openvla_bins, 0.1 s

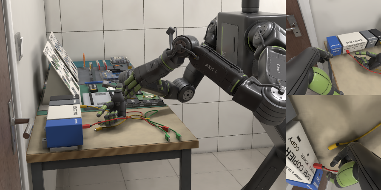R -158 88 1500, -52 28 -81, 12 96 26, 5, tips 15 32 124, 16 61 125, 6 44 74, -9 40 66, -21 39 60. L 1 -18 1317, -10 65 75, 98 -7 18, 96, tips 15 12 123, 21 -106 124, 4 -106 125, -13 -107 122, -28 -104 102. Base. Camera 515, -2 -97 -25

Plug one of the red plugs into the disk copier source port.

135 123 126 137 115 137 13 128 128 128 128 128 128 128 128 128 128 128 128 128 128 128 128 128 128 128 128 128 255 128 128 128 128 128 128 128 128 128 128 128 128 128 128 128 128 128 128
